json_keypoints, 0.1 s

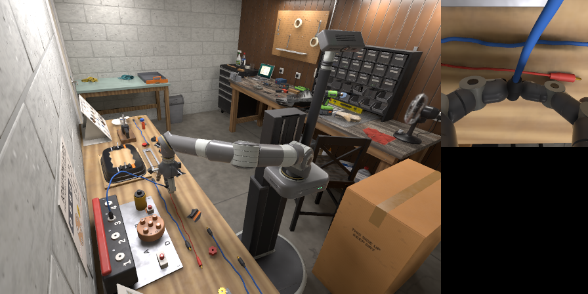R -164 -604 71, -1 -5 -100, -100 -9 1, 10, tips 0 -18 157, 30 101 174, 0 15 159, -30 97 175. Base. Camera 789 -748 867, -79 36 -49, 38 92 5
{"arm": {"points": [-163.3, -598.2, 190.6, -149.3, -602.7, 70.6, -178.8, -605.3, 70.9], "thumb": [0.0, -18.1, 157.3], "index": [30.3, 101.3, 173.5], "middle": [0.0, 14.8, 159.3], "ring": [-30.3, 97.4, 175.5]}, "base": [0.0, 0.0, 0.000]}

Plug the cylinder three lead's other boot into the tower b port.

{"arm": {"points": [-137.2, -596.3, 220.1, -128.1, -619.1, 102.2, -148.1, -619.9, 102.5], "thumb": [0.0, -0.9, 147.0], "index": [30.3, 97.0, 175.2], "middle": [0.0, -13.4, 141.1], "ring": [-30.3, 95.3, 176.0]}, "base": [-0.1, 0.0, 0.000]}
